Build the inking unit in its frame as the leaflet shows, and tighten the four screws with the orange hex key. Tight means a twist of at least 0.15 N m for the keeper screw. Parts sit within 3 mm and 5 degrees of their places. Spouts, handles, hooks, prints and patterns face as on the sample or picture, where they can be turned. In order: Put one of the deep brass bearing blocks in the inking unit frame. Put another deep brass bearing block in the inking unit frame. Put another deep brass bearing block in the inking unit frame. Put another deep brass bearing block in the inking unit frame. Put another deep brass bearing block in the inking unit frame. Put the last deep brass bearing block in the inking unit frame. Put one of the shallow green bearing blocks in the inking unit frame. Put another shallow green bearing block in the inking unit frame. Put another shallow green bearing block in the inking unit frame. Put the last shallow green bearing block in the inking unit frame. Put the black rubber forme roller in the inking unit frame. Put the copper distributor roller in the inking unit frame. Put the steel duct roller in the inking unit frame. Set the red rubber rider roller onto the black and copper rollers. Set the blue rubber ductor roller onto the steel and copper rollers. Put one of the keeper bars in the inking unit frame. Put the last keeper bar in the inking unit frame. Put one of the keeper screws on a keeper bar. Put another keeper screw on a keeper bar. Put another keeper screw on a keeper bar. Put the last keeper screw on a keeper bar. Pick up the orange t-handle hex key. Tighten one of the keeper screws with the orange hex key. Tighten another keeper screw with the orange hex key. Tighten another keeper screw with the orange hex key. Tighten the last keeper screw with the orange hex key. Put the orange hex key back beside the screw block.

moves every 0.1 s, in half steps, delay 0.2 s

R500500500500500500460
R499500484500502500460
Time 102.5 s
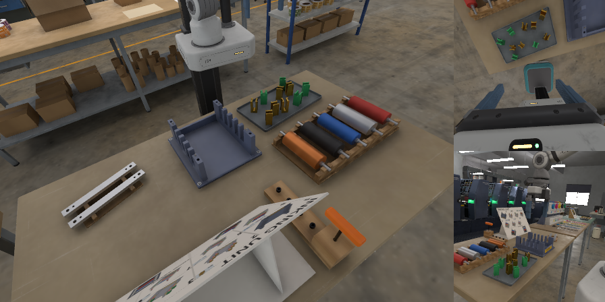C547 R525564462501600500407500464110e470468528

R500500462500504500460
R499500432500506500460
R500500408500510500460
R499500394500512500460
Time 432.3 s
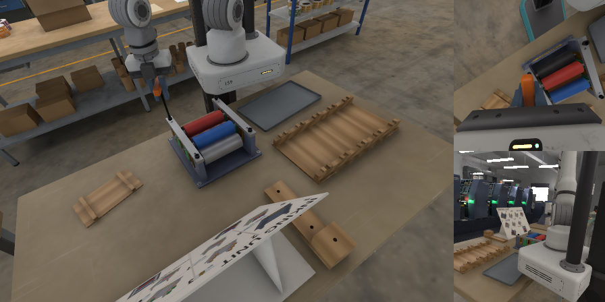C547 R443593392500600500599500511017e475463444

R500492500500484500500
R500482500500488500500
R500476500
R500474500500498500500
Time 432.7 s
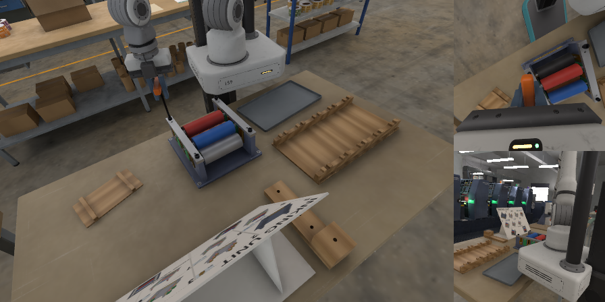C547 R443591392500600500598500518017e476463445

R500478500
R500482500
R500486500
hold
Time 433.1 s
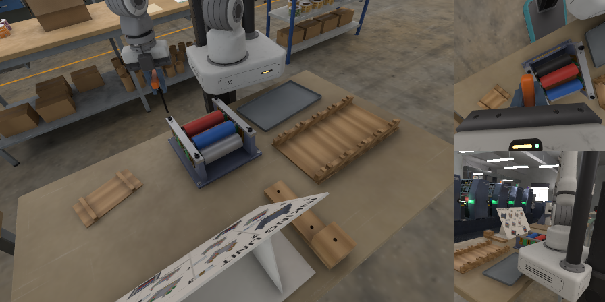C547 R443586392500600500598500519017e478462448

hold
hold
hold
R500490500
R500482500
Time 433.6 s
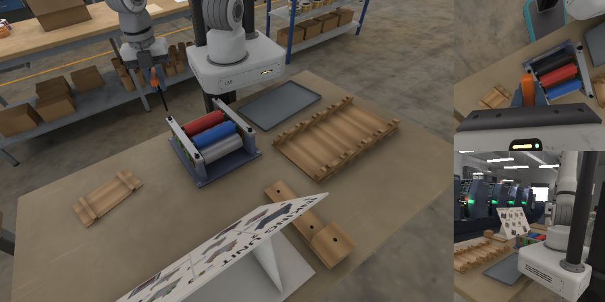C547 R443586392500600500598500519017e478462449

R500480500
R500484500
hold
hold
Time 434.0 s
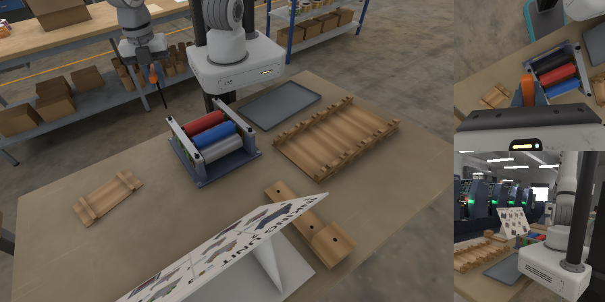C547 R443582392500600500598500519017e480461451

hold
B497500500
B489500500
B478500500
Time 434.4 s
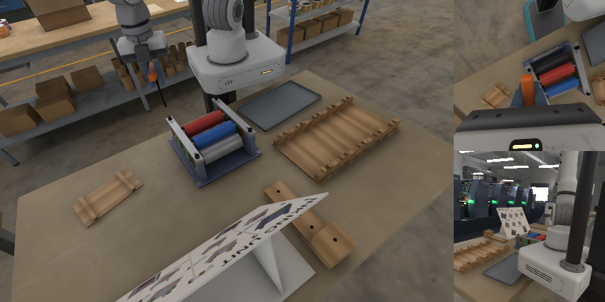C547 R443582392500600500598500519017e480461452

B468500500
B461500500
B457500500
B456500500
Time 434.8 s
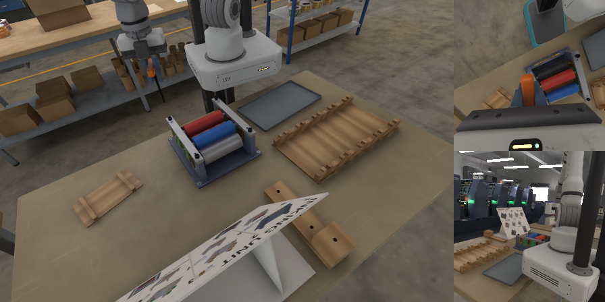C547 R439582402500600500598500519017e475461464

B458500500
B464500500
B473500500
B484500500
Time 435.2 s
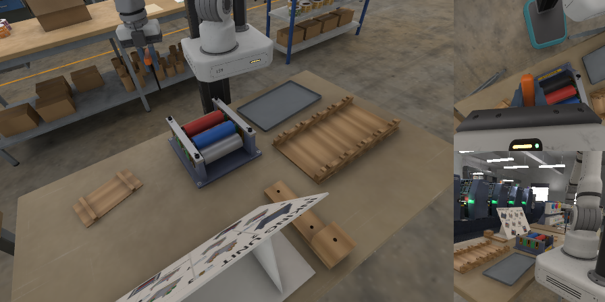C547 R433582419500600500598500519017e469461480

hold
hold
hold
hold
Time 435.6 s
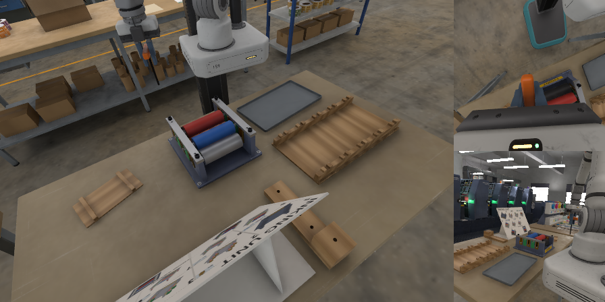C547 R431582424500600500598500519017e467461484

R522498496500466500500
R550500490500430500500
R578500484500406500500
R595498482498396499500
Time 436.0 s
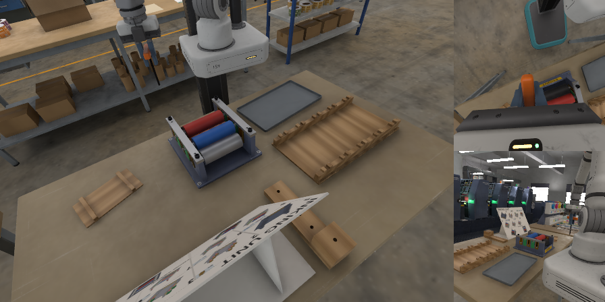C547 R434582424500600500593500536017e469461485

R603498479499392497500
R605500480501390498500
R604502477501390498500
R601504478499392497500
